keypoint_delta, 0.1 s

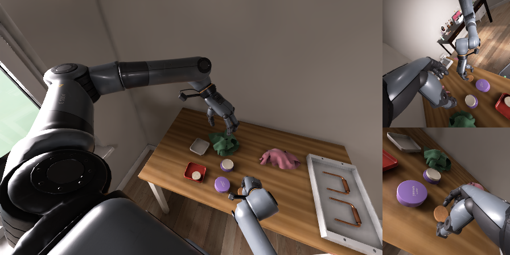R 241 681 243, 0 100 0, 35 0 94, 31, tips 18 11 119, 26 72 122, 6 46 88, -13 34 68. L 118 418 397, 18 98 -6, -74 17 65, 65, tips 16 -6 123, 27 -87 125, 6 -88 124, -13 -40 67. Camera 721, 0 73 69, 100 0 0

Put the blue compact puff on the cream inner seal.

R500503500502499504498499496t499496503i499490501m500499506r500500500 L500500500497501503503499497t500500500i500500500m500499500r500500500
